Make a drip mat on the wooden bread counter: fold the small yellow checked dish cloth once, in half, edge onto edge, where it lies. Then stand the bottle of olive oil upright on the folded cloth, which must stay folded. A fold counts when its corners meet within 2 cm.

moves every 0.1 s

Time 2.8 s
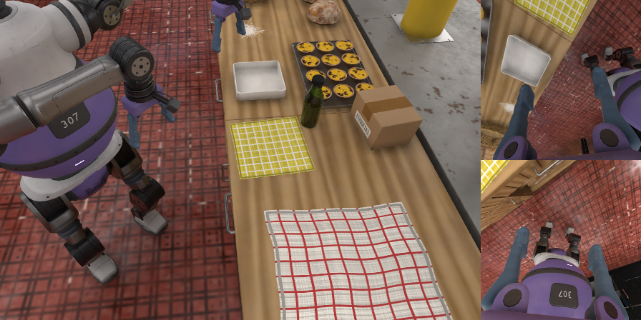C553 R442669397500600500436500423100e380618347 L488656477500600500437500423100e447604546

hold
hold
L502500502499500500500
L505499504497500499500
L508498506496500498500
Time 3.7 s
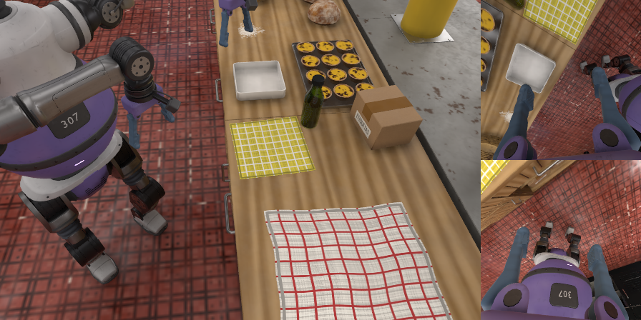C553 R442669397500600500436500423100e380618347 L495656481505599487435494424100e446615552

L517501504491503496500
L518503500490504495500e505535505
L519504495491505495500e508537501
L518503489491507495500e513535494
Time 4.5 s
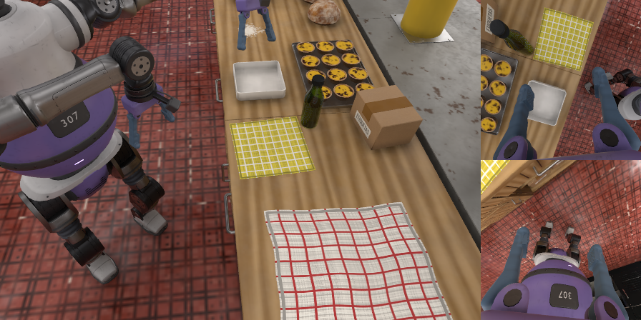C553 R442669397500600500436500423100e380618347 L510657472514590460420487442100e455643548

L512491468495510492500e520517474
L509489467496510492500e518511475
L507488469497509492500e516507476
L505487473498508493500e514503478
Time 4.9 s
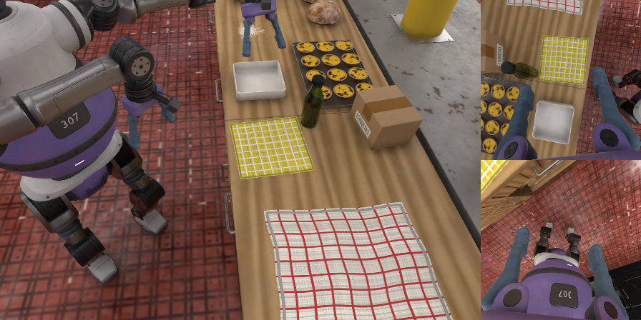C553 R442669397500600500436500423100e380618347 L514653460517587453412492454100e463649536

L503488477499507494500e511500482
L502490482499505495500e508500486
L501493487499503497500e505499491
L501496494499502498500
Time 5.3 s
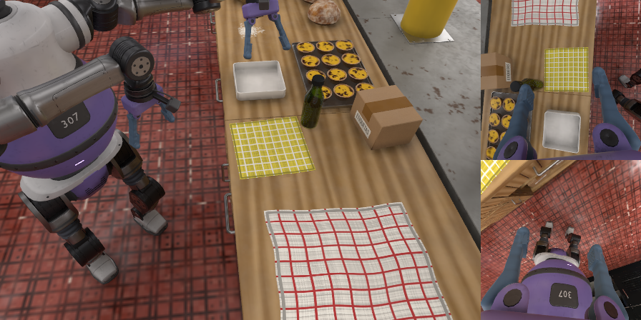C553 R442669397500600500436500423100e380618347 L516648450520584450407499463100e467649530

L500499498
hold
hold
L509510492500500500488
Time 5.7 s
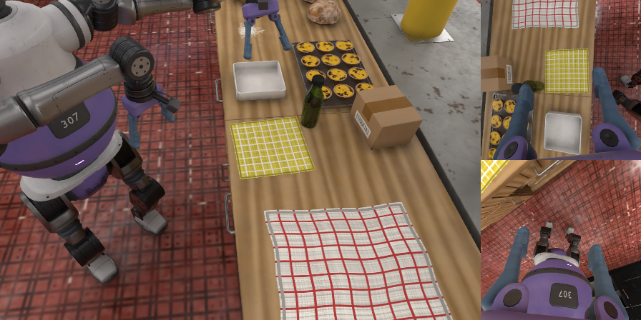C553 R442669397500600500436500423100e380618347 L516648449520584449407500463100e467649530

L517520484500500500471
L524528477
L527532474500500500460
L528533472500500500475
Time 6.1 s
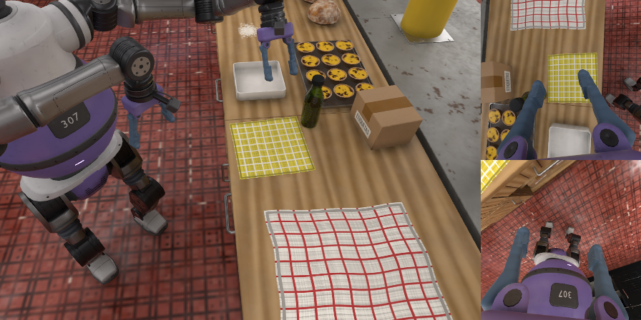C553 R442669397500600500436500423100e380618347 L527660438519584449407499464055e471654521

L528533472500499499484
L528533472500499499500
L528533473500500500494
L529533473
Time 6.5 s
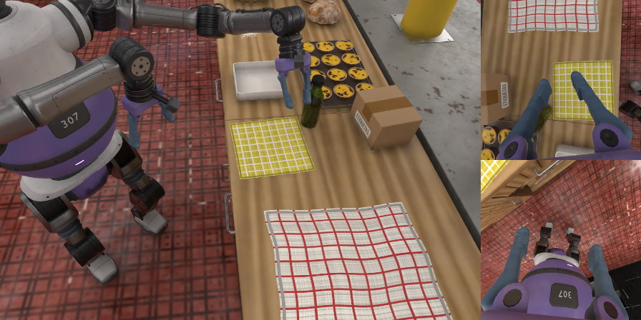C553 R442669397500600500436500423100e380618347 L538673428519584449407499464036e474658507

L529533472500499499494
L528533472
L528532472500500499496
L525528476
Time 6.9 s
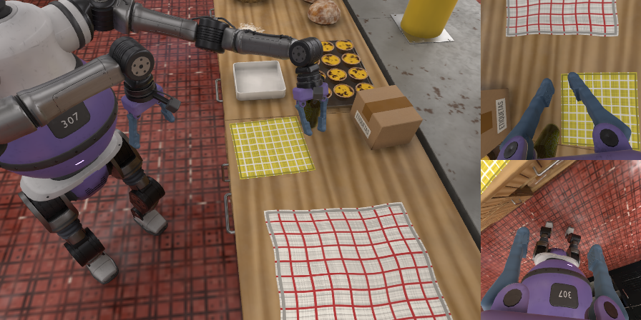C553 R442669397500600500436500423100e380618347 L551689414518584449407499464026e475658488

L520523480
L512513489
hold
hold
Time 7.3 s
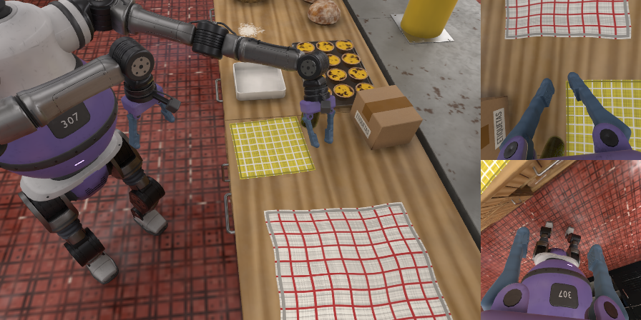C553 R442669397500600500436500423100e380618347 L555694410519584450407500464026e475655476

hold
hold
R500505500e500505500 L500505500e501506503
R500513500e500514500 L500513500e500513502
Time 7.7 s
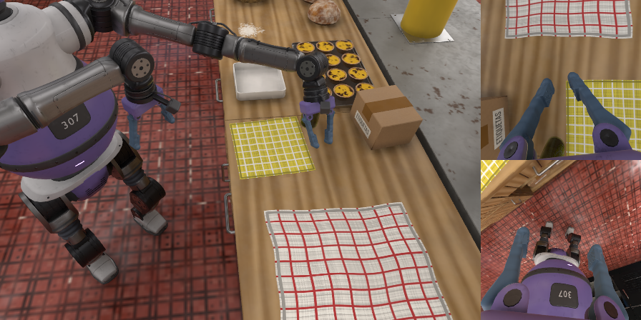C553 R442670397500600500436500423100e380619347 L555696410520584450407500464026e475656477

R500521500e500520500 L500521500e500520501
R500525500e500523500 L500525499e500523501
R500525500e500524500 L500525500e500525501
R500521500e500522500 L500521500e500523500
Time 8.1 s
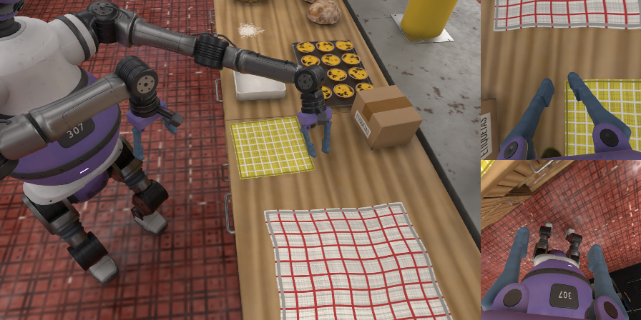C553 R442681397500600500436500423100e380629347 L555706410520584450407500463026e475665477

R500514500e500517500 L500515500e500518500
R500506500
R500501500
hold
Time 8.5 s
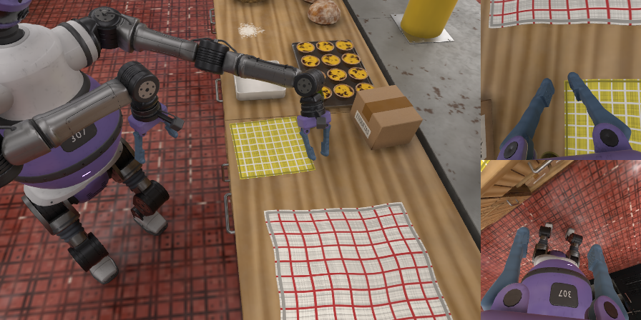C553 R442683397500600500436500423100e380633347 L555709410520584449407500464026e475670477

hold
hold
L499513500500499500500
L499525499500498500500
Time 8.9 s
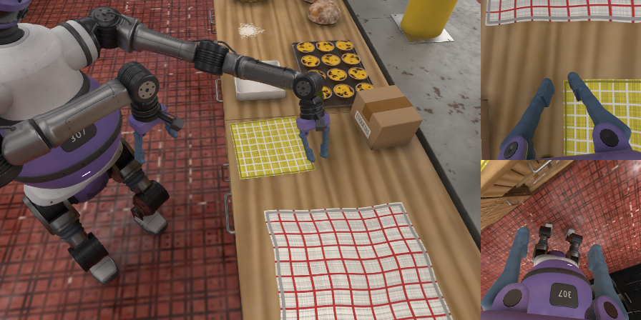C553 R442684397500600500436500423100e380633347 L555711410520584450407500463026e475671477

L500527499500498500500
L499521499
L499516500499499499500
L499513500499500499490
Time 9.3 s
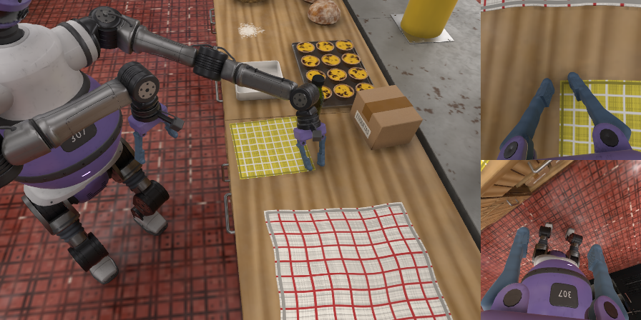C553 R442684397500600500436500423100e380633347 L555721410522584450408500461026e473676477

L499508500500500500500
L497505499501500500483
L496505499
L496504500500500500495
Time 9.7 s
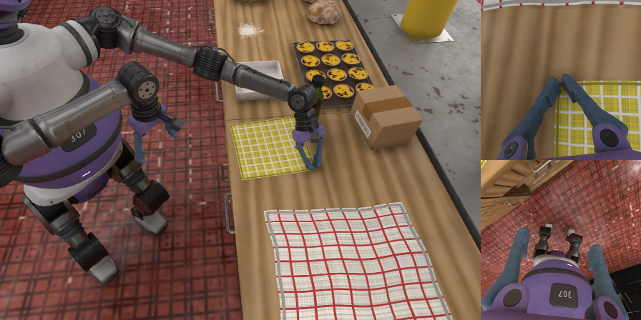C553 R442684397500600500436500423100e380633347 L554722409522583449408501461006e473677479

L496505499
L497505499501500501500
hold
hold
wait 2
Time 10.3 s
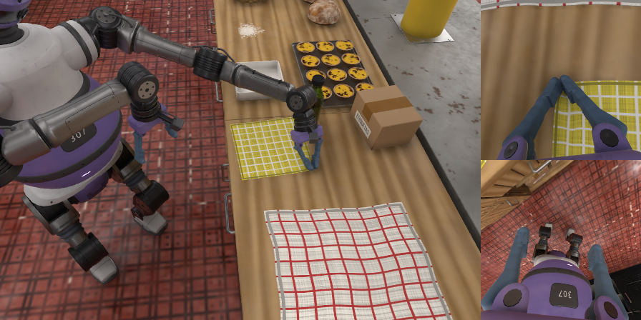C553 R442684397500600500436500423100e380633347 L553722409522584450408500461000e473678479

L497494500
L496485500
L498486500
hold
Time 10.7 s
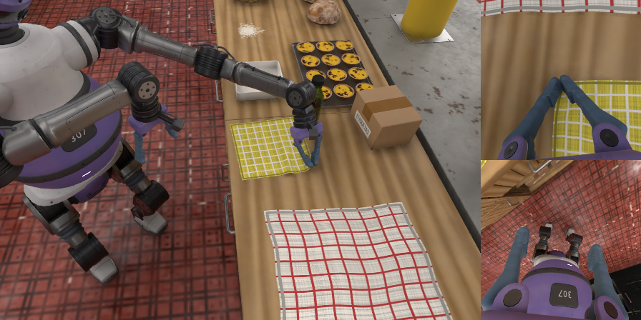C553 R442684397500600500436500423100e380633347 L552718409521584450408500461000e473678481

hold
hold
hold
L499498500500500499500
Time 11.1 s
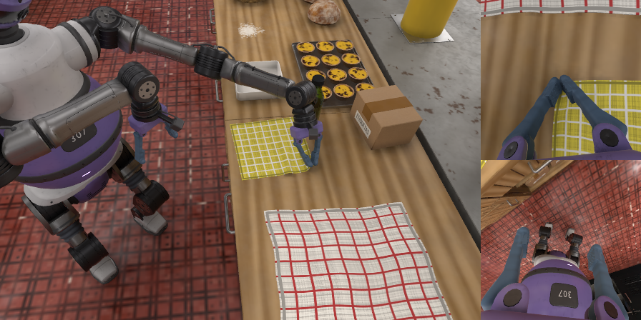C553 R442684397500600500436500423100e380633347 L552718409521584450408500461000e473678481

L497490504501502496500
L494481510503504493500
L488474515504506490500
L482471515505507488500
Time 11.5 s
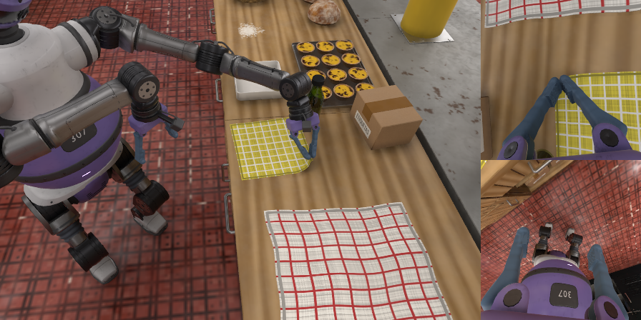C553 R442684397500600500436500423100e380633347 L549710413527583452406511466000e474679491

L475473513505507488500e499497539
L470477510505507488500
L465482507505508488500
L462487503505508488500
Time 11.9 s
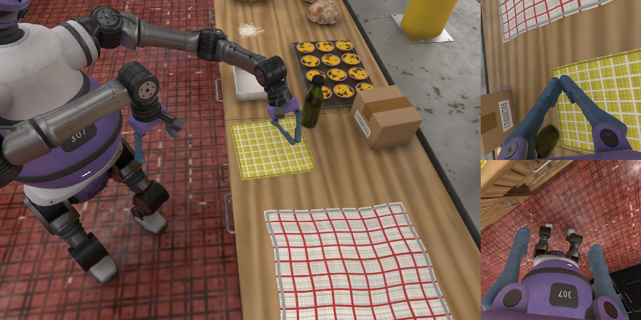C553 R442684397500600500436500423100e380633347 L536700417538581455408532478000e473678507

L461493499505507488500
L461498496505507489500
L462503493505507489500
L463508491505507489500
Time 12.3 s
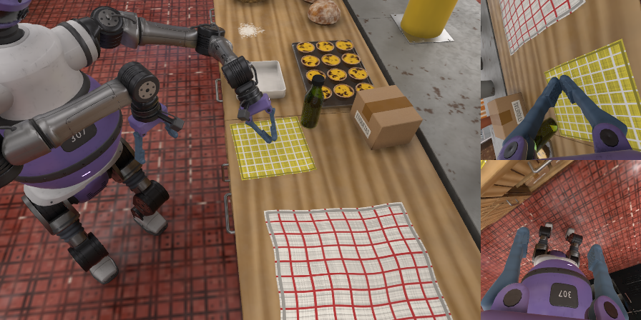C553 R442684397500600500436500423100e380633347 L521698416547577456413547489000e470679514

L468510490504506490500
L476510491503505492500
L486507495502503495500
hold
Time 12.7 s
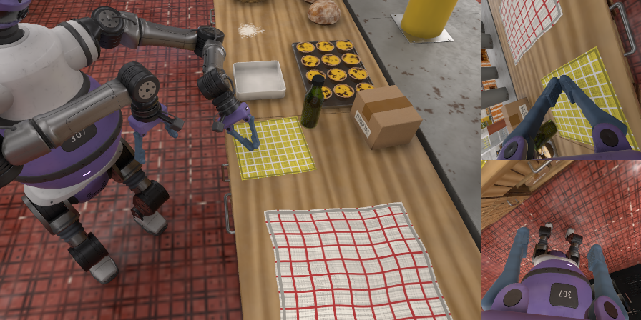C553 R442684397500600500436500423100e380633347 L508702412554572456420560499000e469681514

hold
hold
hold
L512502499499497505512
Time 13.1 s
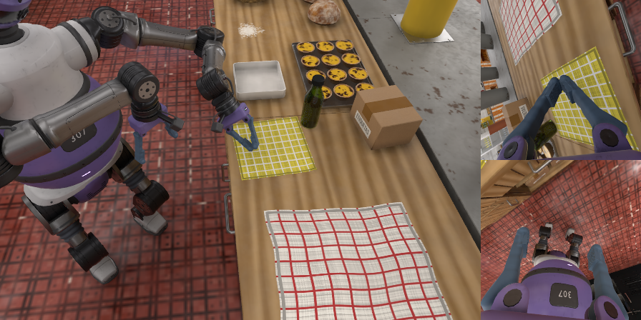C553 R442684397500600500436500423100e380633347 L508702412554572456420560499000e469681514

L525504498497494510528
L533505498496492513500
L537506499496490514540
L538506498496490514519
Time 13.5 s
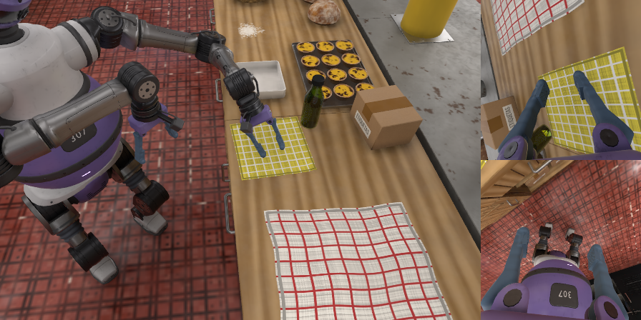C553 R442684397500600500436500423100e380633347 L523705412544580459410542485045e471682508

L539506498496490514494
L539505498496490515500
L539505498496490515486
L539505498495489514500
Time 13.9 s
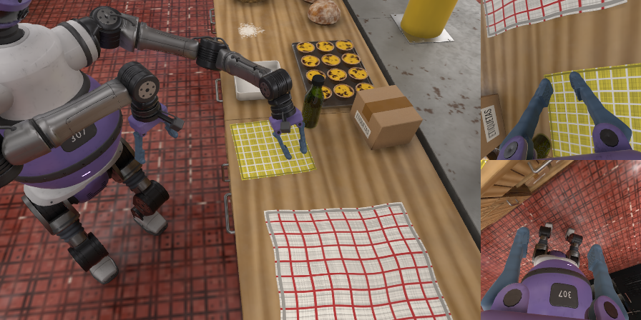C553 R442684397500600500436500423100e380633347 L541707411531586459407519469031e473680495

L538506498496489514495
L532505498497491512500
L526503498497493509500
L516502500498496505500
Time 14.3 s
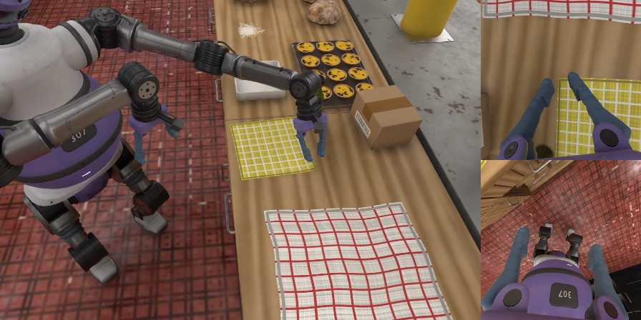C553 R442684397500600500436500423100e380633347 L554709410520588457410500457026e475671477

L506501500500498502500
hold
hold
L500512500500502499500
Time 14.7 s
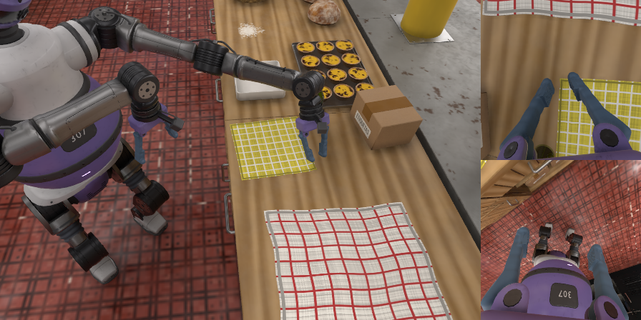C553 R442684397500600500436500423100e380633347 L554710410520588458410500457026e474669474

L500524500500504499500
L500525500500504499500
L500520500
L500516501500501500500
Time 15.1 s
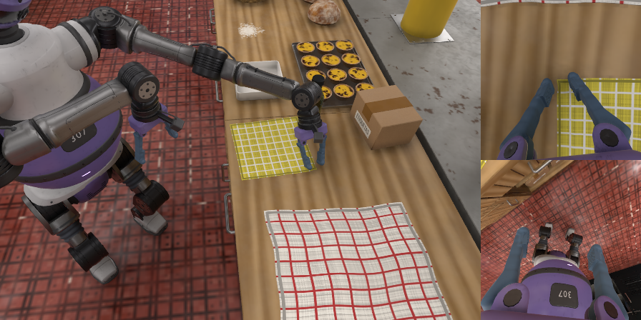C553 R442684397500600500436500423100e380633347 L554719410519588457408501461026e473672473

L500513500500501500490
L498507499
L496504499501500500482
L496504499
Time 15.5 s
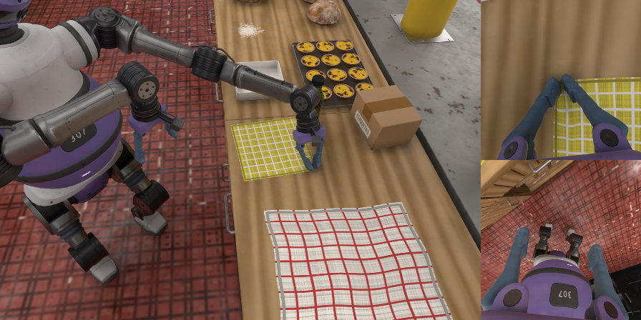C553 R442684397500600500436500423100e380633347 L553722410519588457408501462006e473674473

L496503499500500500495
L497503499
L498503499
L498503499
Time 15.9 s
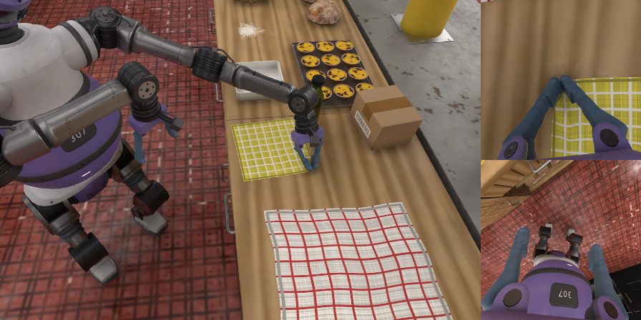C553 R442684397500600500436500423100e380633347 L552722409519588456408501462001e473675474

hold
hold
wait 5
L497492506501502497500
L493480511501505493500
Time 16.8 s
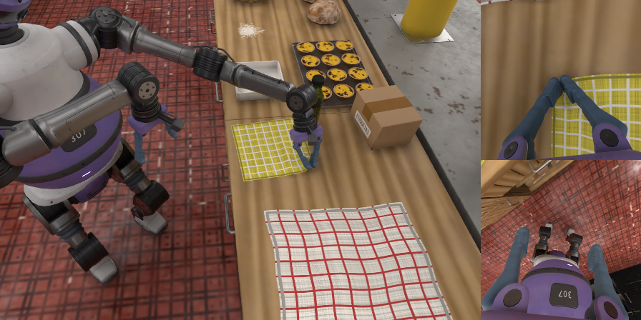C553 R442684397500600500436500423100e380633347 L551721410520588457407503463001e473677477

L489470514500507489500e503507546
L483466513500508488500
L477467511501509488500
L472470509501509488500
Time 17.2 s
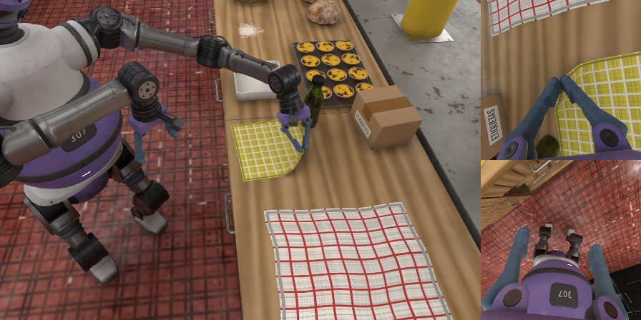C553 R442684397500600500436500423100e380633347 L543706416532583454406523476001e473679497

L468475506501509488500
L465480503501509488500
L462486500501509488500
L460491497500509488500
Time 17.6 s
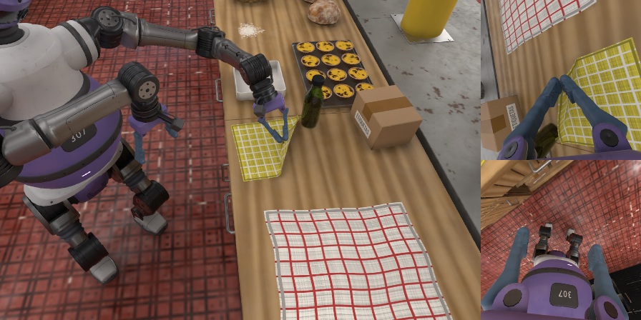C553 R442684397500600500436500423100e380633347 L526698417541577451409541488001e471680511

L460498493500510487500
L462503490501510487500
L468507489501508489500
L475509490500506491500
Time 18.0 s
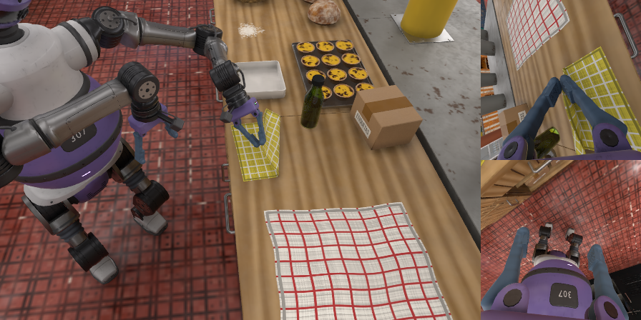C553 R442684397500600500436500423100e380633347 L511700413548569446418557500000e468682518

L487506494500504495500
L496502498
hold
hold
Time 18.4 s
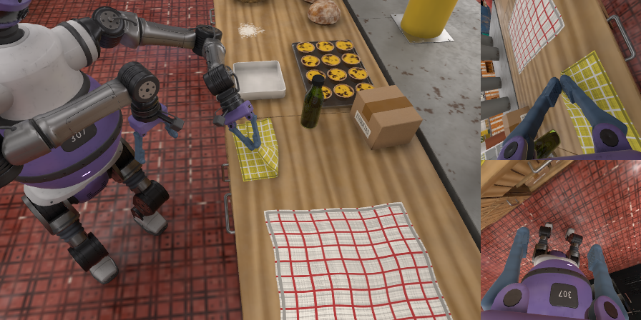C553 R442684397500600500436500423100e380633347 L509701412548568445419559502000e467683519

hold
hold
L501500500
hold
hold
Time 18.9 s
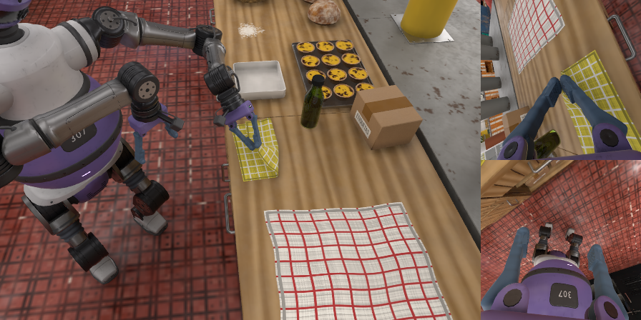C553 R442684397500600500436500423100e380633347 L509701412548568445419559502000e467683519

hold
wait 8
L495507492500502497500
L490515483500504493500
L487521479501506491500
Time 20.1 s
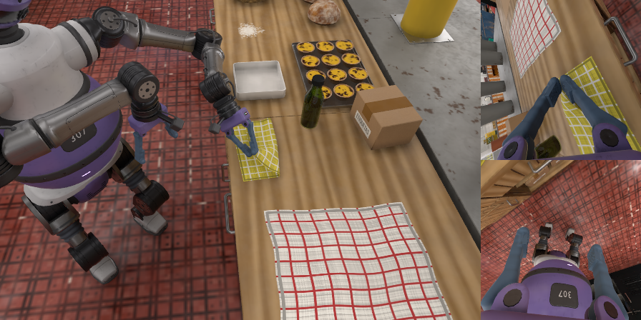C553 R442684397500600500436500423100e380633347 L506705407550565443424564505000e467685517

L488523480501507490500
L490523484500507490500
L494521489500506492500
L497518494500505493500
